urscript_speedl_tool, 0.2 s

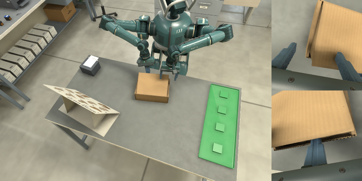R 3 944 769, 13 90 -40, -96 22 18, 0. L 129 914 703, -11 99 -11, -98 -9 15, 85. Base. Camera 1059, -8 83 56, 100 9 0

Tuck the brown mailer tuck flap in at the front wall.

speedl(in_tool([-0.061, 0.045, -0.101, 0.02, -0.25, 0.02]), a=5) # right
rq_move(254) # right
speedl(in_tool([-0.030, -0.001, 0.067, 0.35, -0.22, 0.15]), a=5) # left
rq_move(58) # left
set_base([0.000, 0.000, 0.00])
